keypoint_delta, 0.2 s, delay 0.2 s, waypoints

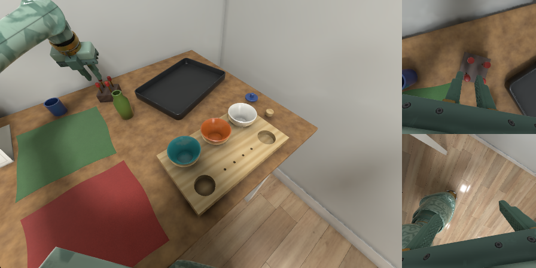R 505 176 16, 0 100 0, 98 0 -20, 110. L -388 335 533, -4 96 29, 99 0 16, 24. Base. Head 11 51. Camera 441, 0 78 62, 100 0 0

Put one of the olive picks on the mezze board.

R500500500 L498527498500499502500499502 B500500499
